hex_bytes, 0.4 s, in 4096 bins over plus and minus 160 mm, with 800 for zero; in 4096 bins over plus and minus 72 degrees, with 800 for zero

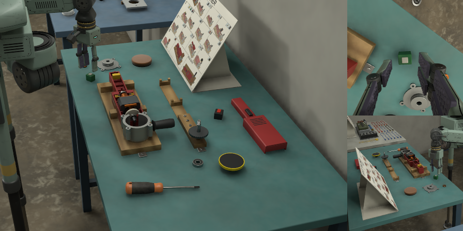R -279 906 1699, 0 100 0, -77 0 64, 44. Base. Camera 974, 2 55 83, 100 -3 0

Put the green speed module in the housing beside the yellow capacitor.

80280085C8038017DAA19800800800
